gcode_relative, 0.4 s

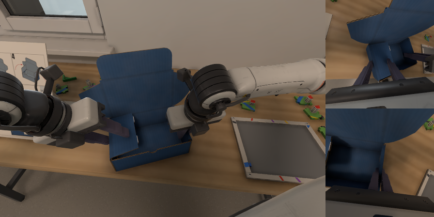R 391 -196 34, 31 -3 -95, -11 -99 0, 9. L 420 2 86, 23 -45 -86, -24 -88 40, 54. Base. Camera 145 -30 443, 65 -26 -71, -37 -93 0

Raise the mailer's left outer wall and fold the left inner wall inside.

T1 G91 G1 X0.0 Y0.0 Z0.0 A0.0 B0.0 C0.0 S1.4
T2 G91 G1 X-0.8 Y-1.1 Z-1.7 A1.6 B-0.2 C0.5 S54.1
